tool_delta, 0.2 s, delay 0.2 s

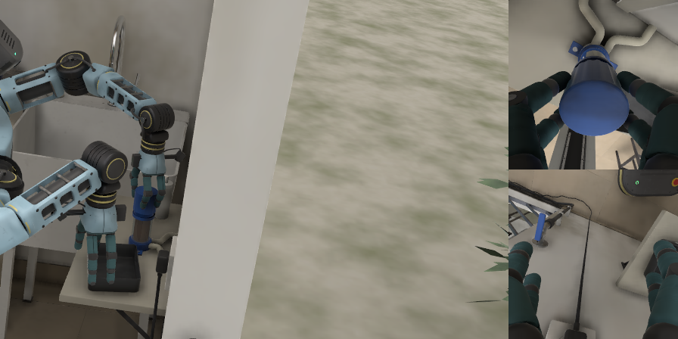R -178 867 1389, 0 100 0, -40 0 92, 112, tips 19 -66 131, 19 66 131, -19 66 131, -19 -66 131. L -119 921 1805, 0 100 0, 48 0 -88, 42, tips 19 29 130, 19 -28 131, -19 -28 131, -19 29 131. Base. Camera 1913, 7 40 91, 98 -17 0

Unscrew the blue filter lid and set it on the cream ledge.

R500500500t500500500i500500500m500500500r500500500 L501501496500500384485t499486496i500522493m500522493r500477493 B500500500
